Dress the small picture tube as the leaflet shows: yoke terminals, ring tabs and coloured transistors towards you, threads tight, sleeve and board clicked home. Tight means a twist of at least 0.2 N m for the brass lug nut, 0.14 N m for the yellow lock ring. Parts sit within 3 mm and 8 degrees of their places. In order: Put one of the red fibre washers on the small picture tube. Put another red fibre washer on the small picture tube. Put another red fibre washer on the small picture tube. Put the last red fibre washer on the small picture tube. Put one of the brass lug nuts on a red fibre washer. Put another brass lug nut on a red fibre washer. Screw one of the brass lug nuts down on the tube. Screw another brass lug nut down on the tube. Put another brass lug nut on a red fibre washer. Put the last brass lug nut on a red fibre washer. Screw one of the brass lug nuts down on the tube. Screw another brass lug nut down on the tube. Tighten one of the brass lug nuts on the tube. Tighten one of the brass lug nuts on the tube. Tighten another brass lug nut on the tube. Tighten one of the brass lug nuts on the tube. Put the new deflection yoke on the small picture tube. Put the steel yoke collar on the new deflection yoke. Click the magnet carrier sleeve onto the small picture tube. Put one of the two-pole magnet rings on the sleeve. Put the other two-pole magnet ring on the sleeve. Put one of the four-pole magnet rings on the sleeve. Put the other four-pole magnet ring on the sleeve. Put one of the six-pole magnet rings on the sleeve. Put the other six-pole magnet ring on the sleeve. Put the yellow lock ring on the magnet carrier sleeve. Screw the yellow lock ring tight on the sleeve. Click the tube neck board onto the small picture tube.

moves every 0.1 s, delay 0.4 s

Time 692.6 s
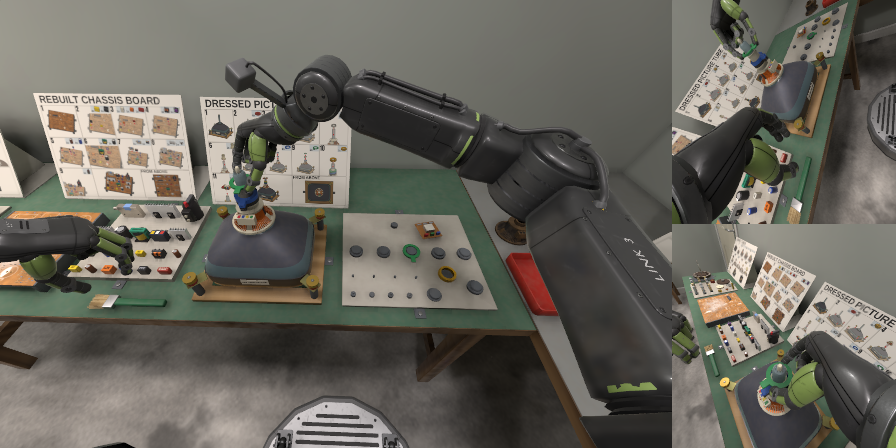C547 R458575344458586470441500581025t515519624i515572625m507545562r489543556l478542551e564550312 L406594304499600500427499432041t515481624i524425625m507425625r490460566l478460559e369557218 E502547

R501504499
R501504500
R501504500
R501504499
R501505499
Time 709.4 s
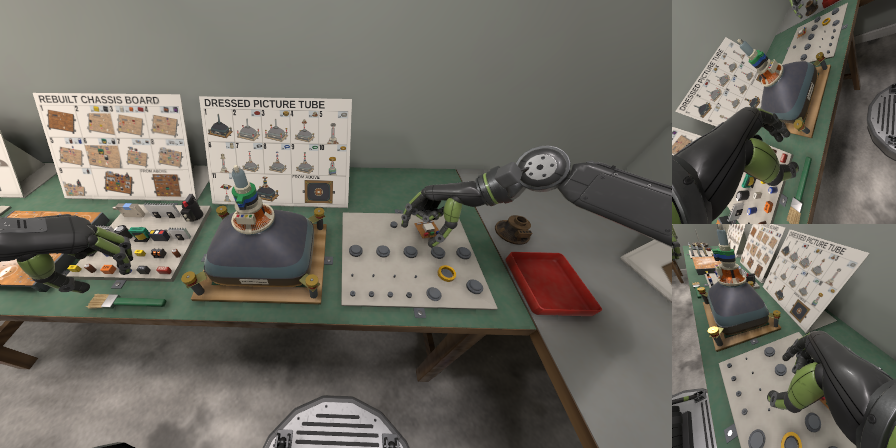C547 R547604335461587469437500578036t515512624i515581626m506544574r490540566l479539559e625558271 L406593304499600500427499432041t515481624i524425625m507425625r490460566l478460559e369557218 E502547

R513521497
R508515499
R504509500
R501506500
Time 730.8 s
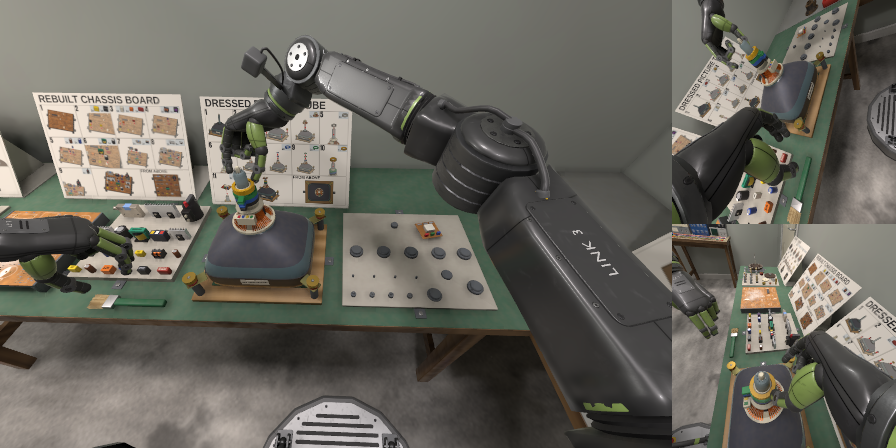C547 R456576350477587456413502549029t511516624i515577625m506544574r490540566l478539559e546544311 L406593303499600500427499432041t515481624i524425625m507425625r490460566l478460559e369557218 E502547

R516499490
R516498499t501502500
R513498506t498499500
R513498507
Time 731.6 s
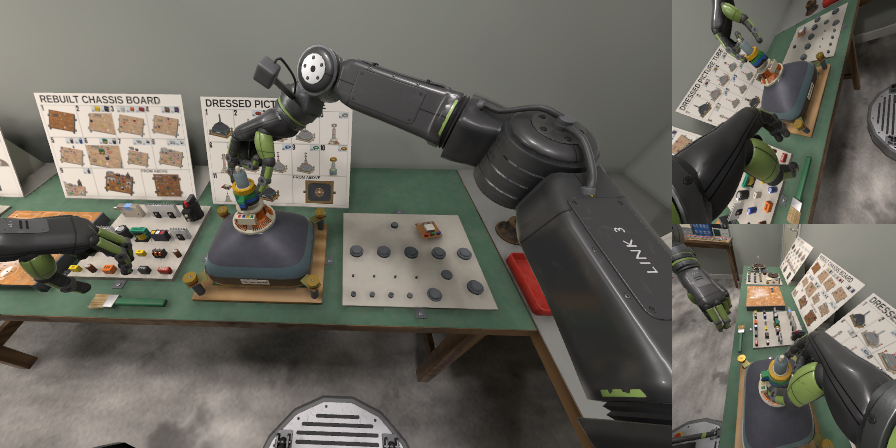C547 R461577344477587456413502549030t517518624i515581625m506544574r490540566l478539559e557544312 L406593304499600500427499432041t515481624i524425625m507425625r490460566l478460559e370557218 E502547

R479499517i501493500
R469500514i501499500
R473500506i500503500
R490499498
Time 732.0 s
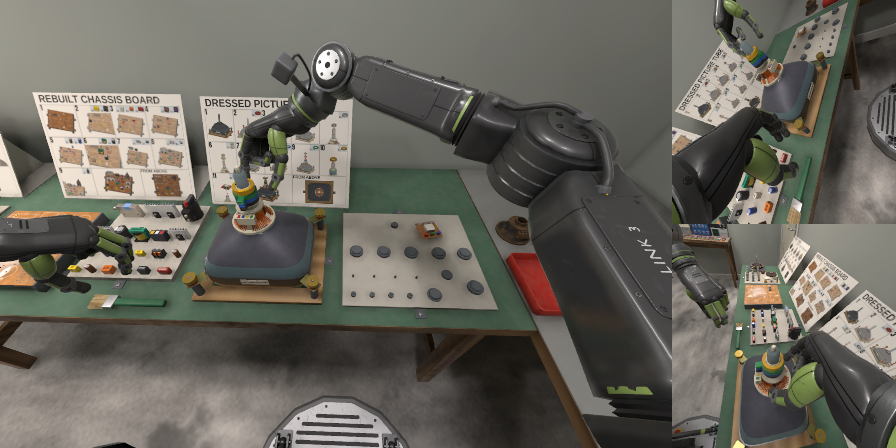C547 R466576345477587456413502550030t516517624i514580626m506544574r490540566l478539559e560543311 L406593303499600500427499432041t515481624i524425625m507425625r490460566l478460559e369557218 E502547

R503499491
R505501486t504505500
R502501484
R498501484t505503500
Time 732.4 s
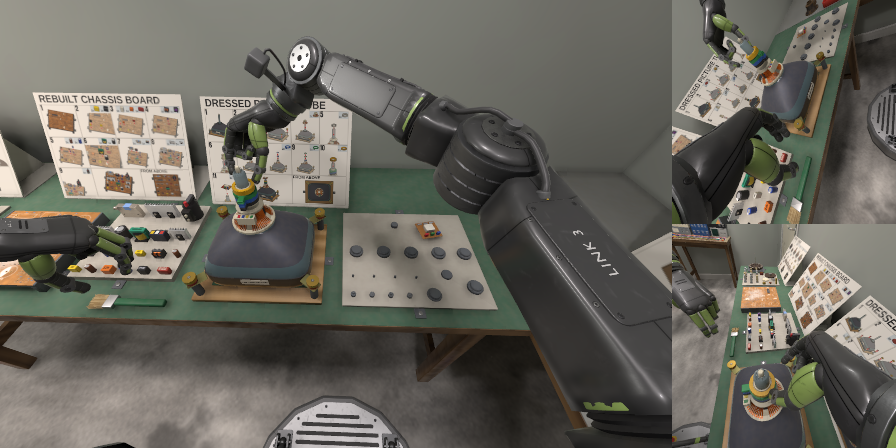C547 R456576351477587455413503549031t513513624i515575626m506544574r490540566l478539559e543545310 L406593304499600500427499432041t515481624i524425625m507425625r490460566l478460559e370557218 E502547

R499501484t506504500
R508500484t507506500e521494500
R516500489t505507500
R516498499t501502500
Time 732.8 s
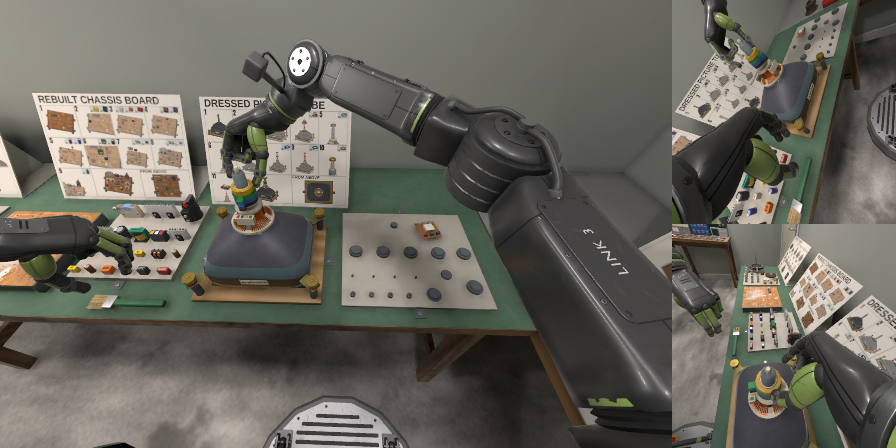C547 R456577348477587456413502549031t511515624i515577626m506544574r490540566l478539559e547544311 L406593303499600500427499432041t515481624i524425625m507425625r490460566l478460559e369557218 E502547

R513498506t498499500
R513498507t497498500
R514498504i500494499
R515498500i500493499
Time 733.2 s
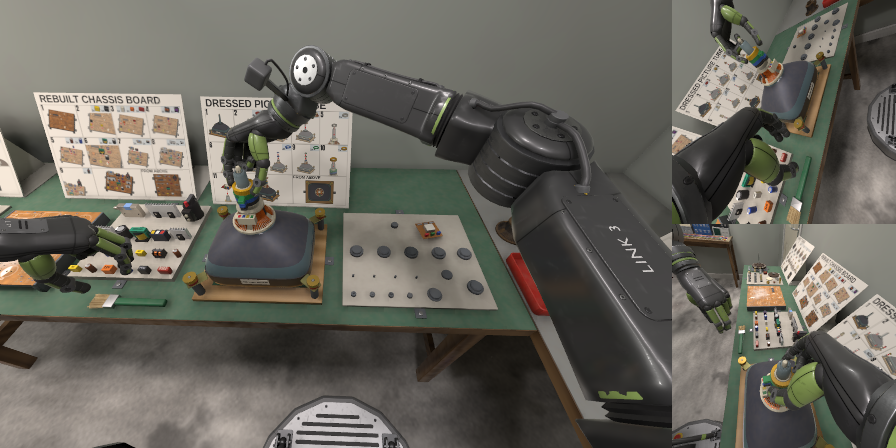C547 R459577342477587456413502549028t518518624i515577626m506544574r490540566l478539559e555543312 L406593304499600500427499432041t515481624i524425625m507425625r490460566l478460559e370557218 E502547

R509498501t499499500i501491499
R494498510i501491500
R479498517i502493500
R469500514i500500501
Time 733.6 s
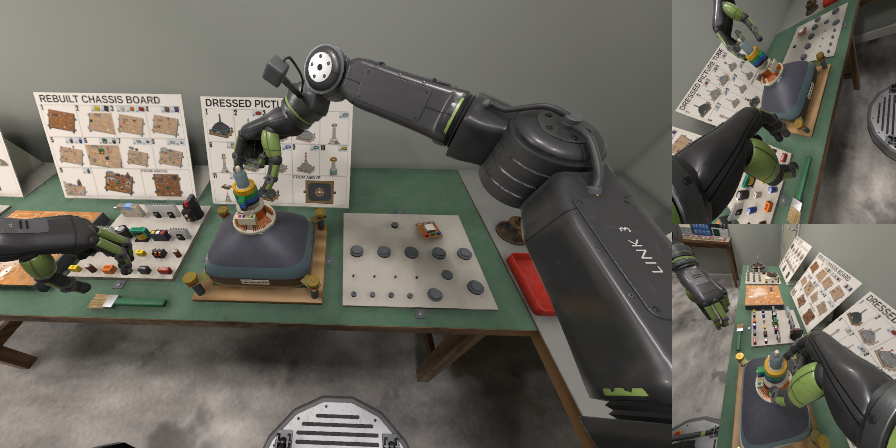C547 R464577345477587456413502550031t516517624i514583626m506544574r490540566l478539559e559543311 L406593303499600500427499432041t515481624i524425625m507425625r490460566l478460559e370557218 E502547

R473500507i500503500
R491499498
R504499491i500502500
R506500486t504504500
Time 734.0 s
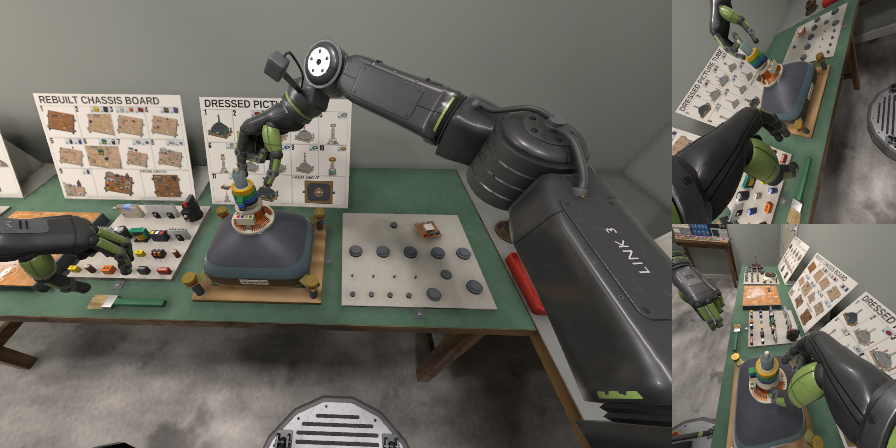C547 R460576350477587456413502549027t515517624i516573625m506544574r490540566l478539559e546545311 L406593304499600500427499432041t515481624i524425625m507425625r490460566l478460559e369557218 E502547

R502501484t505502500e515495501
R498501484t506502501
R499501484t507503501
R508500484t507505501
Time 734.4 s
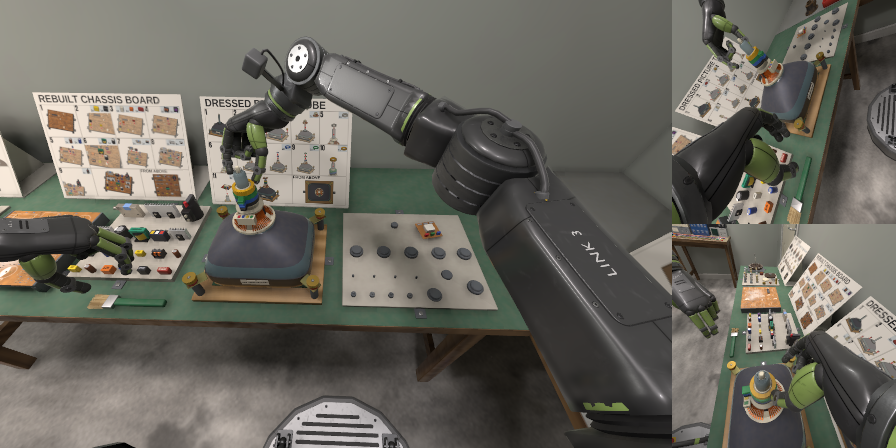C547 R456577350477587456413502549030t512516624i515576625m506544574r490540566l478539559e544545311 L406593303499600500427499432041t515481624i524425625m507425625r490460566l478460559e370557218 E502547

R516500489t505506500
R516499499t500502500
R513498506t497500500
R513498507t497499500
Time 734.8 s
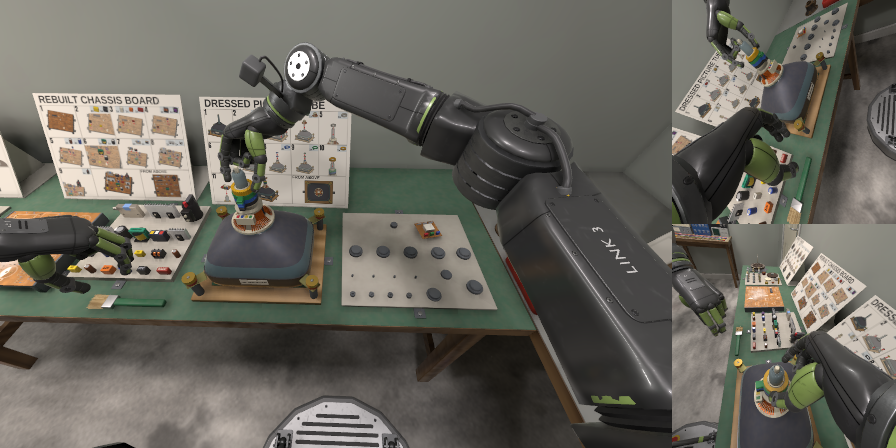C547 R456577345477587456413502549033t514513625i515577626m506544574r490540566l478539559e550543311 L406593303499600500427499432041t515481624i524425625m507425625r490460566l478460559e369557218 E502547

R514498504i500494499
R516498500i500492499
R510498501i500491499
R495498511t499499500i500488500
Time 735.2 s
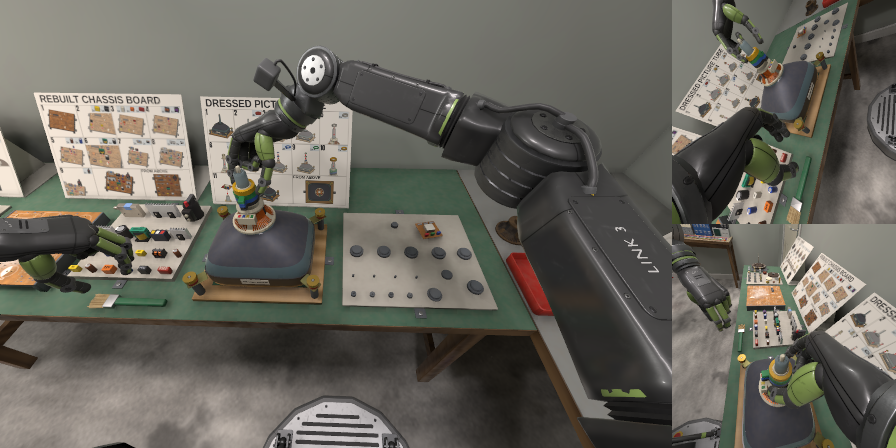C547 R461577343477587456413502549030t517518625i515582626m506544574r490540566l478539559e557544312 L406593304499600500427499432041t515481624i524425625m507425625r490460566l478460559e370557218 E502547

R479498517i501490500
R469500514i500499500
R473500507i500503500
R490499498
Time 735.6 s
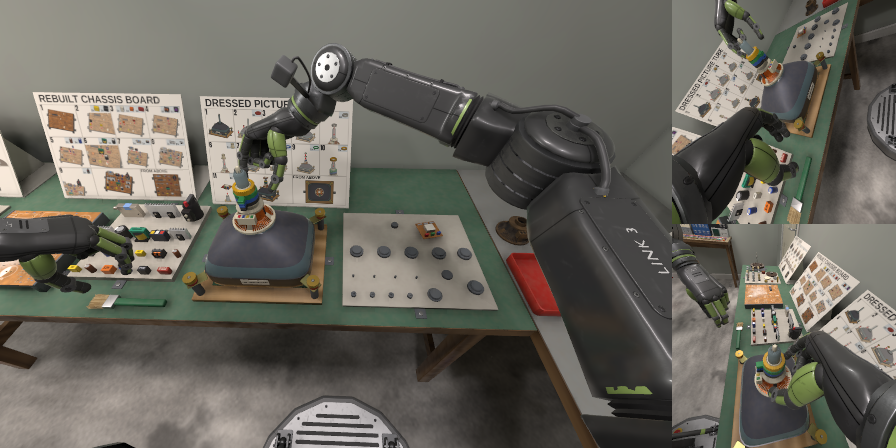C547 R466577345477587456413502550031t516517625i514581625m506544574r490540566l478539559e560544311 L407593303499600500427499432041t515481624i524425625m507425625r490460566l478460559e370557218 E502547

R503499491i500503500e511495501
R506500487t504507499e518495502
R502501484t505505499
R498501484
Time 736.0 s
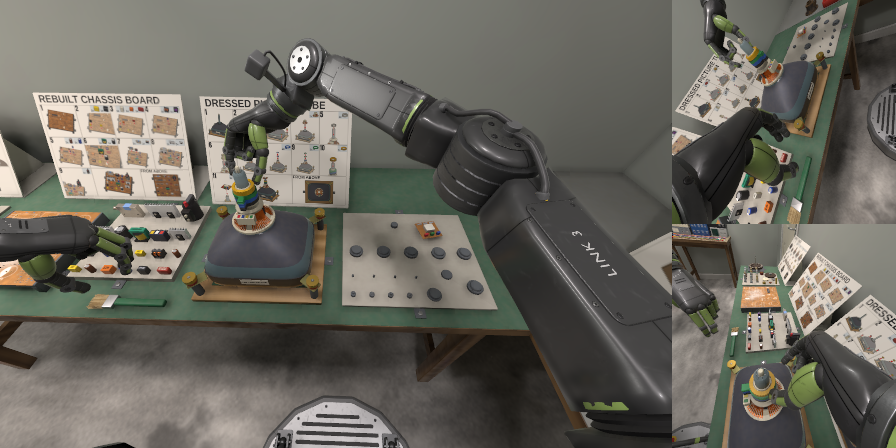C547 R456577351477587455413503549032t513512625i515574625m506544574r490540566l478539559e543545311 L406593304499600500427499432041t515481624i524425625m507425625r490460566l478460559e370557218 E502547

R496500485t508502500
R495500487t511501501
R496500490t513502502
Rt515503502
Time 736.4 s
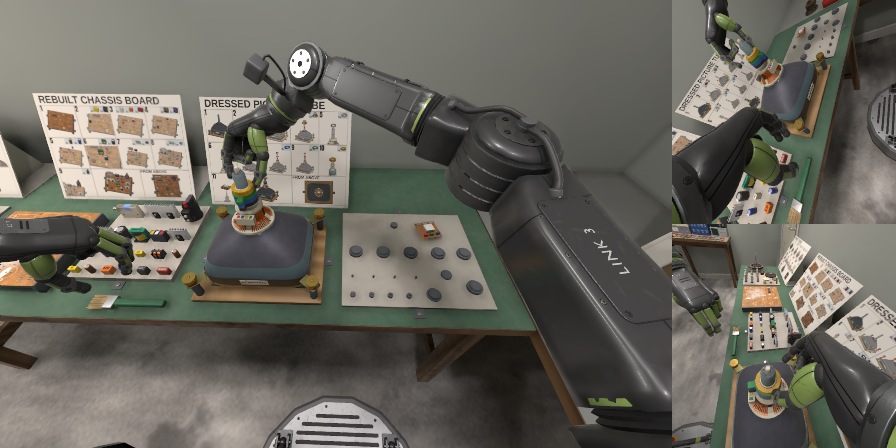C547 R456577348477587456413502549029t510517623i515577625m506544574r490540566l478539559e548544311 L406593303499600500427499432041t515481624i524425625m507425625r490460566l478460559e369557218 E502547

Rt517503501
Rt518504501
Rt511506500i500501500
R503499499501500501500t505507500
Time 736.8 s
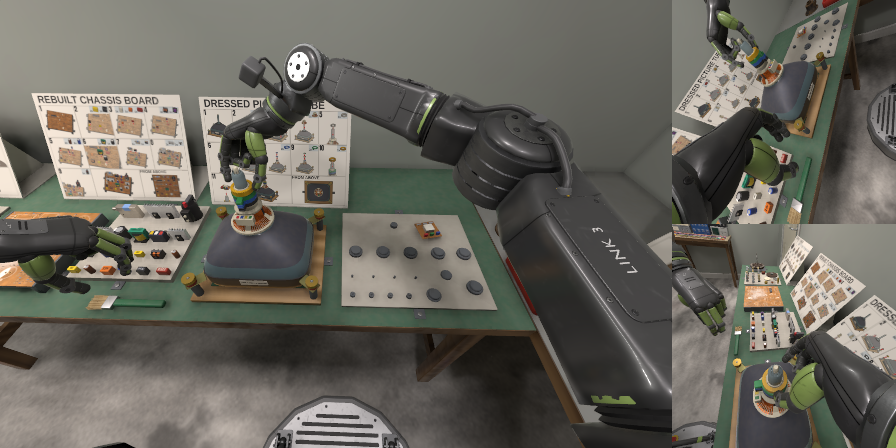C548 R456577345477587456413502549030t507516623i515577625m506544574r490540566l478539559e549544311 L406593303499600500427499432041t515481624i524425625m507425625r490460566l478460559e369557217 E502547

R507499499501498501500t500506500
R508499499501498501500t498506499
R506499499500499501500t496503499
R504499499500499501500t495501499
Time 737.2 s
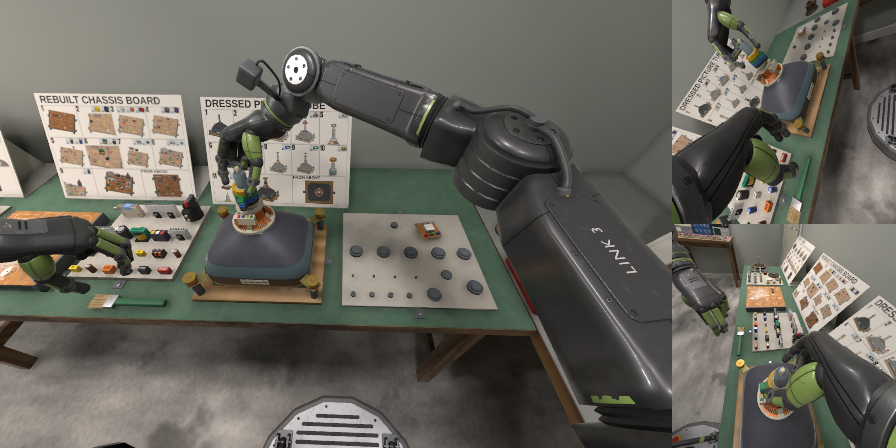C547 R455578344477587456413502549033t523513625i515577625m506544574r490540566l478539559e549544312 L406593303499600500427499432041t515481624i524425625m507425625r490460566l478460559e369557218 E502547

Rt496500500
Rt495499500
Rt495499500
Rt495499500
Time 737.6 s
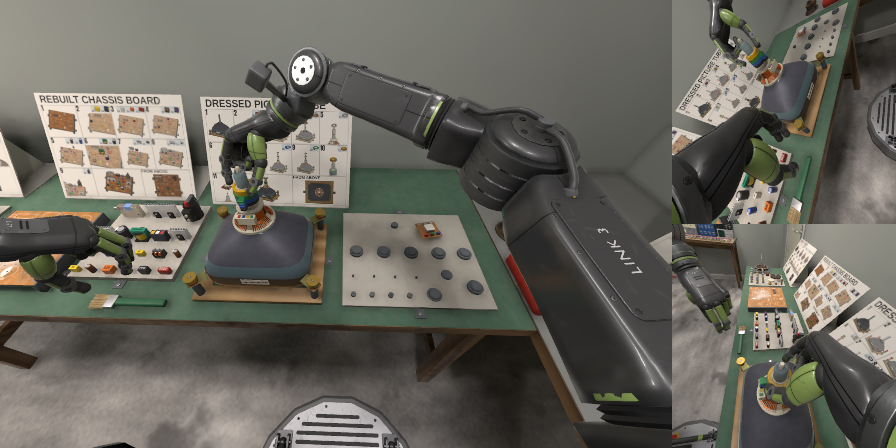C547 R457578344477587456412501547027t523519624i515578625m506544574r490540566l478539559e552545312 L406593304499600500427499432041t515481624i524425625m507425625r490460566l478460559e369557218 E502547

Rt496498500
Rt499498500
hold
hold
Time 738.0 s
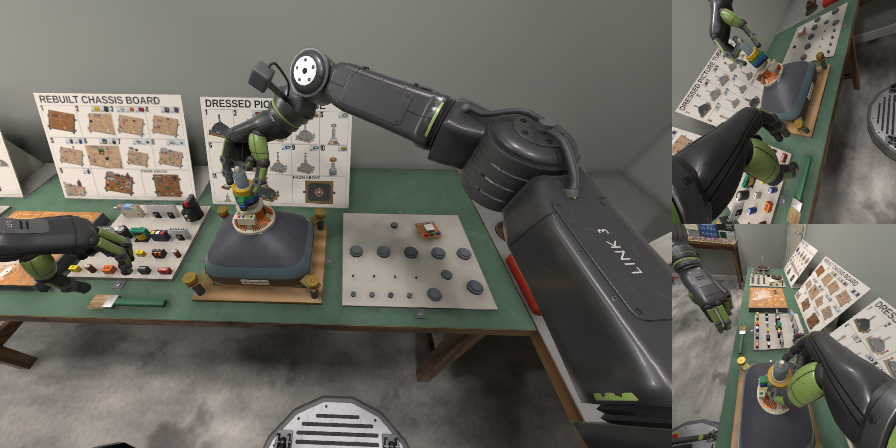C547 R458578344477587456411500546028t518518624i515578625m506544574r490540566l478539559e552545312 L406593304499600500427499432041t515481624i524425625m507425625r490460566l478460559e369557218 E502547

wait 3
R501498499t500505500i500495500
R501497499
R501497499
Rt500499500i500496500
Ri500496500
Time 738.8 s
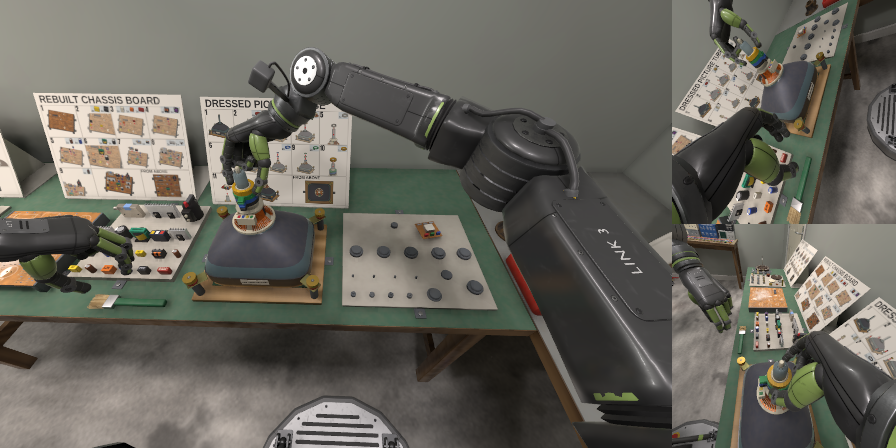C547 R458578344477587456411500546030t515516624i515578625m506544574r490540566l478539559e552545312 L406593304499600500427499432041t515481624i524425625m507425625r490460566l478460559e369557218 E502547

Ri500496500
Ri500496500
Rt501508499i501493499m500500499r500500499
Rt502518497i502484496m500500497r500500497l501501498
Rt502525494i503477493
Rm500500497r500500497l501501497
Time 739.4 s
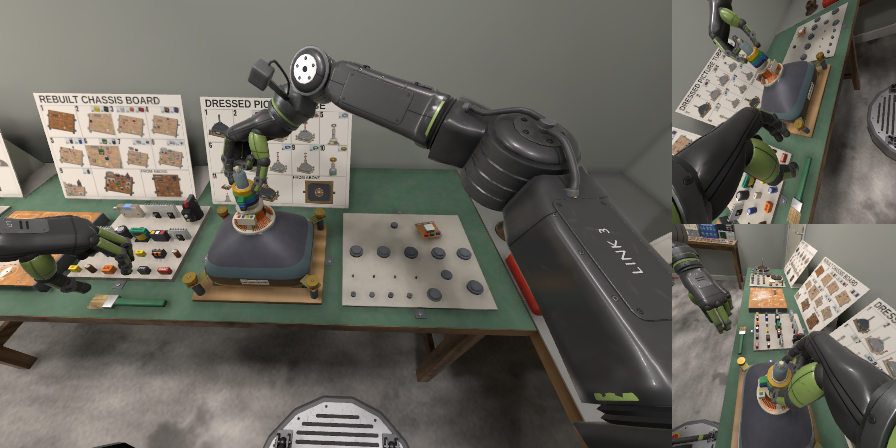C547 R458577344477587456411500546025t515518624i515571625m506544574r490540566l478539559e552545312 L406593304499600500427499432041t515481624i524425625m507425625r490460566l478460559e369557218 E502547

Rt502524494i503476492m500500497r500500497
Rm500500497r500500497l500500498
Rt503524494m500500497r500500497l500500498
R502499500500502501500m500500497r500500497l500500498
R502499499500506501500
R502499499500511500500m500500497r500501497l500501498
